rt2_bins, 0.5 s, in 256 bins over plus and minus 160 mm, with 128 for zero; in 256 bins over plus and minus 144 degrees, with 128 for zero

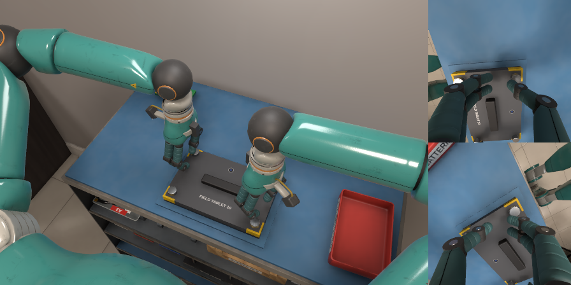R 392 -98 72, 0 -1 -100, -87 49 0, 24, tips 0 -21 146, 12 20 147, -12 20 147. L 440 98 72, 1 0 -100, 99 -13 1, 24, tips 0 21 145, 12 -20 146, -12 -20 147. Base. Camera 64 -163 700, 55 27 -79, 41 -91 -4

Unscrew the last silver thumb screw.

0 146 129 128 128 128 72 206 128 128 128 128 128 128 128 128 128 111 128 128 128 128 75 206 128 128 128 128 128 128 128 128 128 128 128 128
